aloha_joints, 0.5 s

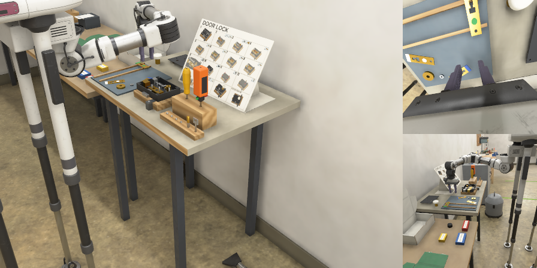R joints 24 101 -91 102 -79 88 -14, 689 229 974, -1 0 -100, 100 2 -1, 38. Torso joints 662. Base. Camera -283 -1424 1691, 53 68 -51, 79 -62 0
[0.425, 1.755, -1.580, 1.774, -1.380, 1.529, -0.242, 0.35, 0.662, 0.000, 0.000, 0.000]

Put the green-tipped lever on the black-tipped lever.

[0.207, 1.688, -1.660, 1.539, -1.445, 1.480, -0.273, 0.35, 0.662, 0.000, 0.000, 0.000]
